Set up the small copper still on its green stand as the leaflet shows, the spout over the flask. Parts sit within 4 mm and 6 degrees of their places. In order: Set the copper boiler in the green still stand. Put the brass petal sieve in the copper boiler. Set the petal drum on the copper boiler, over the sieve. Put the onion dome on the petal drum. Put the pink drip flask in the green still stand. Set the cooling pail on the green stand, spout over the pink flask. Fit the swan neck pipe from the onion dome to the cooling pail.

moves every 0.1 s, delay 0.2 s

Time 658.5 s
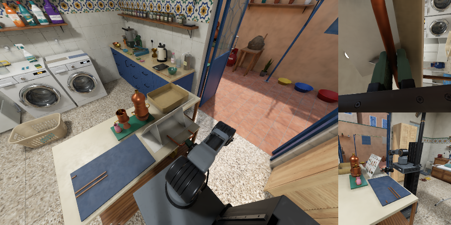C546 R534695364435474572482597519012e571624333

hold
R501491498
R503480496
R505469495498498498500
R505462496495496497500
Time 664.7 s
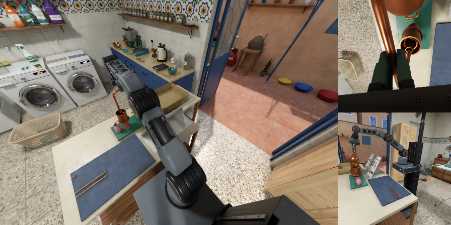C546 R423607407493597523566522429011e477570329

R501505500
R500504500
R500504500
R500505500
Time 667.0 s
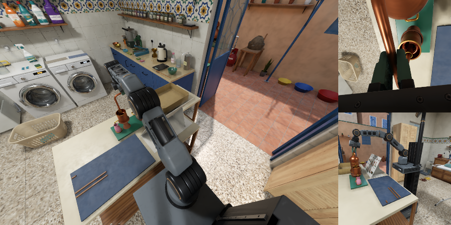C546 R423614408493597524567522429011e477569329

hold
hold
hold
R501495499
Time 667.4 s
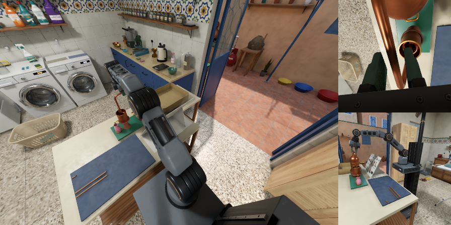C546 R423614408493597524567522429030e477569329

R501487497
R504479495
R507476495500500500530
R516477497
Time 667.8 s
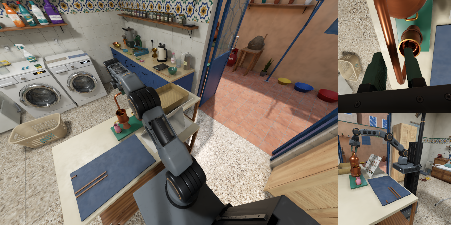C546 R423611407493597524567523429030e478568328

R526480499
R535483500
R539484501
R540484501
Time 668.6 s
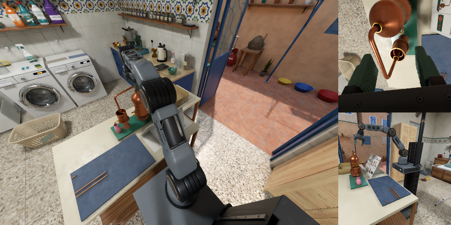C546 R448595406493597524567523429060e491554321

R522492501
R513496501
R505498500
hold
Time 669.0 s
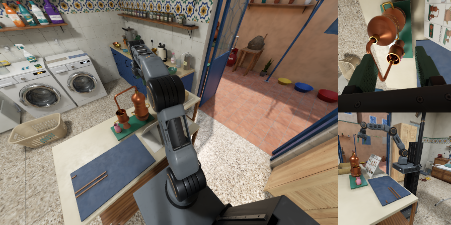C546 R460590407493597524567523429060e498551318

hold
hold
hold
hold
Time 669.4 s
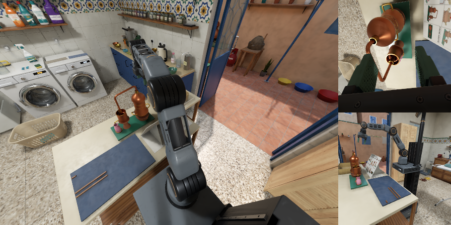C546 R461590407493597524567522429060e498550318

hold
hold
hold
hold
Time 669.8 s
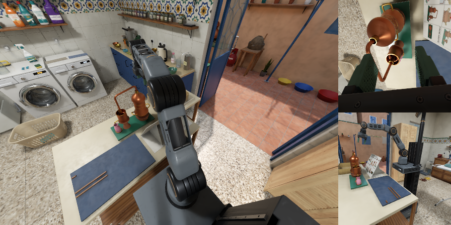C546 R461590407493597524567522429060e498550318

hold
hold
hold
hold
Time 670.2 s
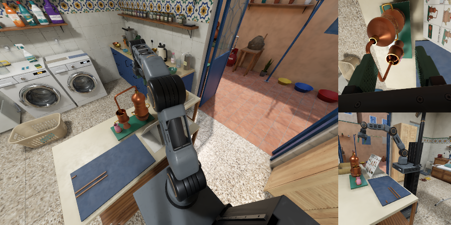C546 R461590407493597524567522429060e498550318

done
